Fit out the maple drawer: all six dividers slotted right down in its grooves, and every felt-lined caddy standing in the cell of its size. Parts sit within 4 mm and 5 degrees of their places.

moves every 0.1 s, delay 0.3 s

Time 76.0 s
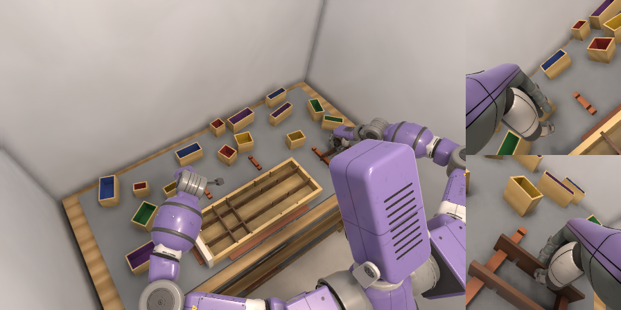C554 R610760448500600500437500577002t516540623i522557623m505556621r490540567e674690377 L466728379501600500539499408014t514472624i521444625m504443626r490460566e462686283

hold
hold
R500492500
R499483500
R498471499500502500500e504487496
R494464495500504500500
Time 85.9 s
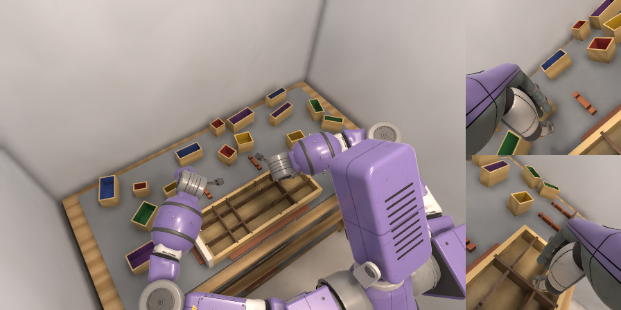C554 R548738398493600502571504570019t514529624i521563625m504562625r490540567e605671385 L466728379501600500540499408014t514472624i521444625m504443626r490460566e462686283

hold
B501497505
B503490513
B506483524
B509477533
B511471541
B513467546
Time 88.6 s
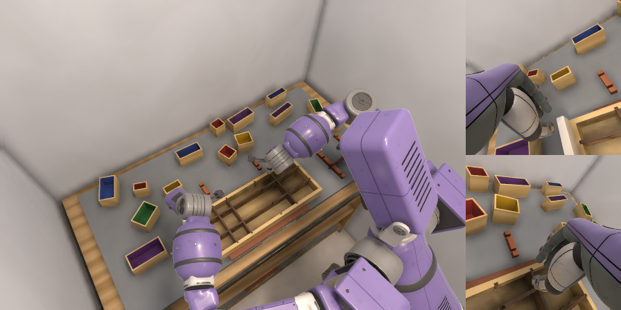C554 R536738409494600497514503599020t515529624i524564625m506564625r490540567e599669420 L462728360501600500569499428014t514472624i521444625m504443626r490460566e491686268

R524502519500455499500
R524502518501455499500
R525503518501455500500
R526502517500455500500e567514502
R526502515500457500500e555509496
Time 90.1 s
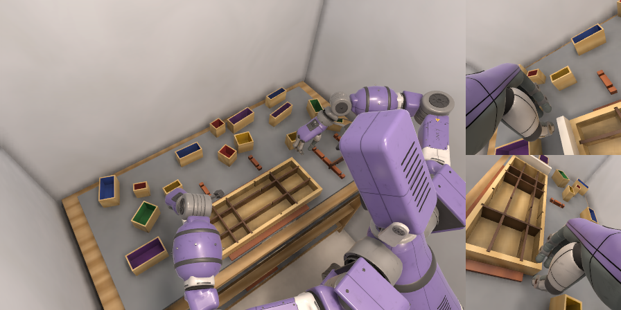C554 R574741432503600498411502455020t515529624i524564625m506564625r490540567e664684428 L462728360501600500569500428014t514472624i521444625m504443626r490460566e491687268

R535502505500456500500e490499504
R536503504500456500500
R536502504501456500500
R536502504501456499500
R536502504500457499500e497498501
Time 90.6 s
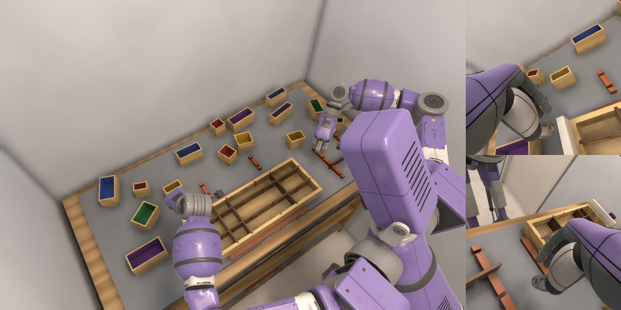C554 R592742435500600500468500405020t515529624i524564625m506564625r490540567e661685429 L462728360501600500569499428014t514472624i521444625m504443626r490460566e491686268

R536503504500457499500
R536505504500458499500
R530512503501464499500
R523517503501472499500
R514520502501483499500
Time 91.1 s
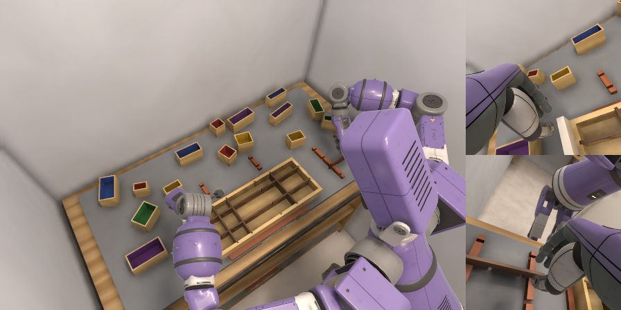C554 R610743437499600499541500409020t515529624i524564625m506564625r490540567e661686429 L462728360501600500569499428014t514472624i521444625m504443626r490460566e491686268

R505519501
R501512500500499499500
R500505500
hold
hold
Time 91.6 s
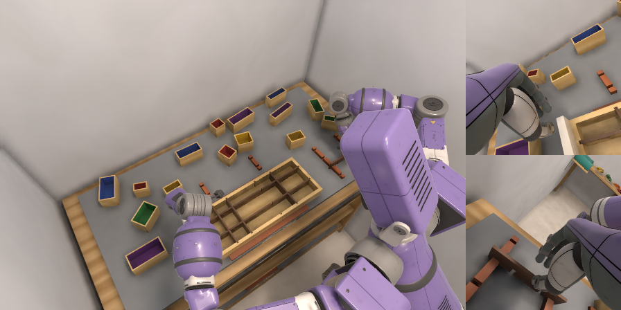C554 R616752437500600500564500423020t515529624i524564625m506564625r490540567e663689428 L462728360501600500569499428014t514472624i521444625m504443626r490460566e491686268

R500503500
R500508501
R500514501501500500500e498500501
R500517501
R501515500
R501512500
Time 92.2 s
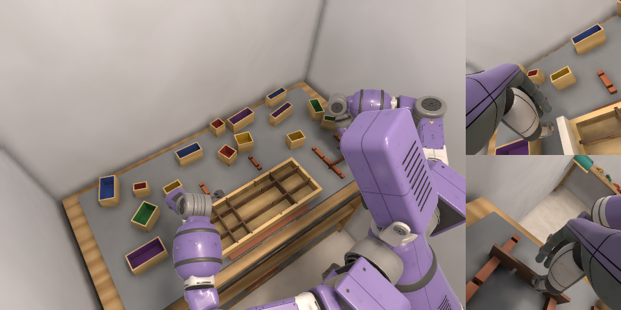C554 R616754437500600500564500423020t515529624i524564625m506564625r490540567e662689429 L462728360501600500569499428014t514472624i521444625m504443626r490460566e491686268

R500508500
hold
hold
hold
Rt500509499i498494498m499493497
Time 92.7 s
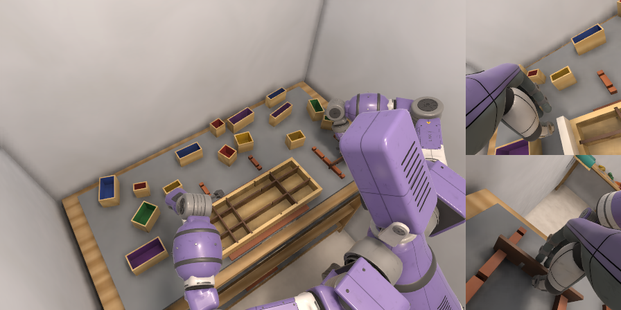C554 R616760438500600501563500423020t515529624i524564625m506564625r490540567e661691429 L462728360501600500569500428014t514472624i521444625m504443626r490460566e491686268

Rt501512498i498493498
Rt502512497i499493498m499493497
Rt502512497i499493498m499493497
Rt502512496i499493497m500493496
Rt501513495m500493496
Rt501515494
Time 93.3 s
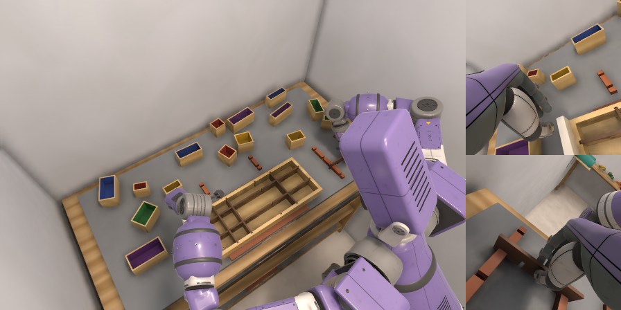C554 R616760438500600501564501423003t516539623i522558623m505557622r490540567e661691429 L462728360501600500569499428014t514472624i521444625m504443626r490460566e491686268

hold
hold
R500491500
R499480500
R495466498500503500500
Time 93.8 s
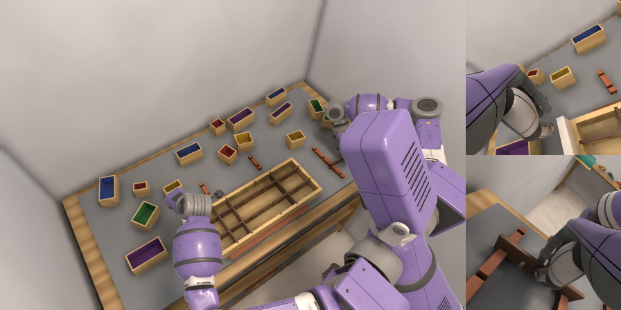C554 R616760438500600501564501423001t516541623i521557623m504556621r490540567e661691429 L462728360501600500569499428014t514472624i521444625m504443626r490460566e491686268

R489459493500506499500
R475463485500513499500e490486503
R462472477500520499500e482487505
R453485472500524499500e477491506
R451496471500525500500e477496506
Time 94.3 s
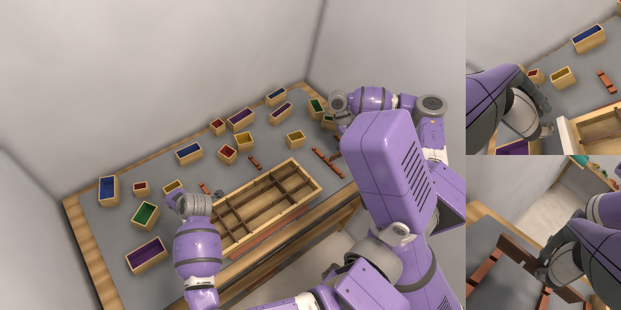C554 R612745435500600501556501417001t516541623i521558623m504555621r490540567e661686429 L462728360501600500569499428014t514472624i521444625m504443626r490460566e491686268

R451501470499526500500e477498505
R450502469499527500500e477499504
R449502469500527500500e477499503
R449502469500527500500e477498503
R449502469500527501500e477497501
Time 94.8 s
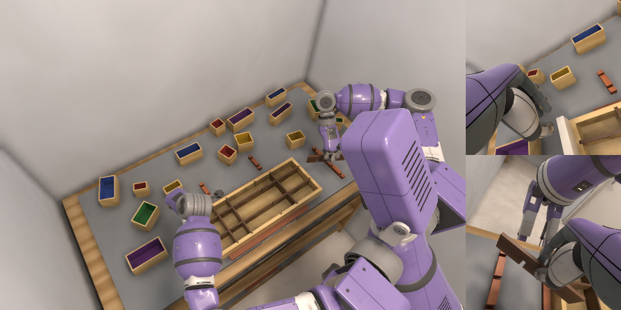C554 R587741420502600500516500401001t516541623i521558623m504555621r490540567e649683431 L462728360501600500569499428014t514472624i521444625m504443626r490460566e491686268

R450503471500527501500e477497501
R450502470500527501500e475496500
R450503470499527501500e473496499
R449502469499527501500e471493497
R450503470500526501500e467491495
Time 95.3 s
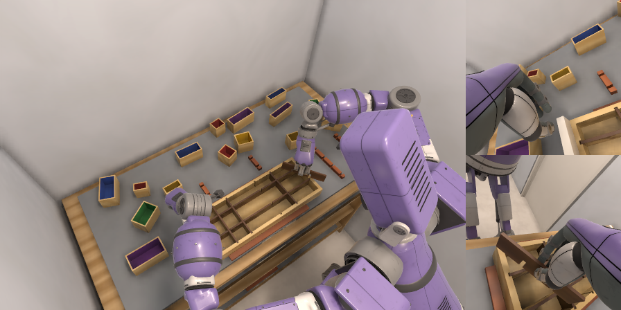C554 R562742405503600500469501405001t516541623i521558623m504555621r490540567e636681432 L462728360501600500569499428014t514472624i521444625m504443626r490460566e491686268

R453505472500525501500e467489493
R458507476500522501500e467488491
R471510483500516501500
R482510490500510501500
R492508495
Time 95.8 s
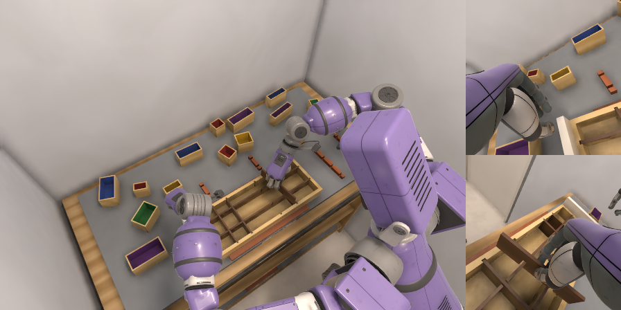C554 R537744391503600498432500427001t516541623i521558623m504555621r490540567e619676429 L462728360501600500569499428014t514472624i521444625m504443626r490460566e491686268

hold
hold
hold
R500502500502499500500
R499504499506498498500
R498505499507498498500
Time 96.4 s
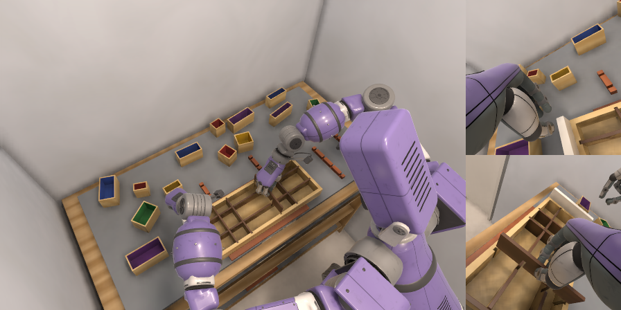C554 R533746388502600497426500433001t516541623i521558623m504555621r490540567e615676428 L462728360501600500569499428014t514472624i521444625m504443626r490460566e491686268

R499504499
R500503499502500500500
R500503499501502500500
R498502499500502500500
R498502498500503500500
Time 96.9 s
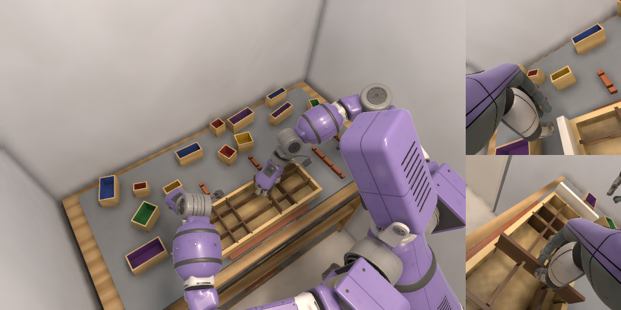C554 R532748388504600505427506432001t516541623i521558623m504555621r490540567e612673426 L462728360501600500569499428014t514472624i521444625m504443626r490460566e491686268

R499502499499502499500
R502502500499500499500
R502503501498498499500
R501502500498497499500
R499502500498497499500
